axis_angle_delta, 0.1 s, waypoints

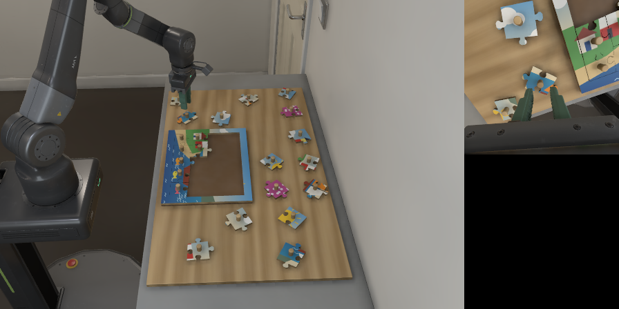R 433 335 83, 0 -1 -100, -32 -95 1, 27. Base. Camera 521 -913 975, 4 74 -67, 100 -6 -1

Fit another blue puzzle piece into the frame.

position: 0.0 0.2 -0.2; rotation: 0.53 -0.02 0.85 0.6
base: 0.0 0.1 0.0
